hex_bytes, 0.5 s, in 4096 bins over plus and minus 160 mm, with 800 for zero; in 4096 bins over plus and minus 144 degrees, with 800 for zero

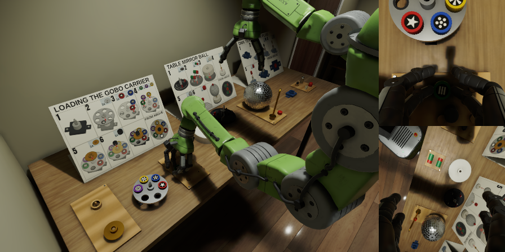R 202 330 832, -2 100 -1, -91 -1 41, 126, tips 18 -74 147, 18 74 147, -18 74 147, -18 -74 147. L -45 668 606, -26 94 -22, -65 0 76, 24, tips 18 21 146, 18 -18 145, -18 -21 146, -18 23 146. Base. Camera 699, 1 61 79, 100 -2 0

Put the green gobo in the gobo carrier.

80080080080080080000080080080080080080080080080080080080083D80075A800800800CBA80082A818800796829800792826800849823800800800
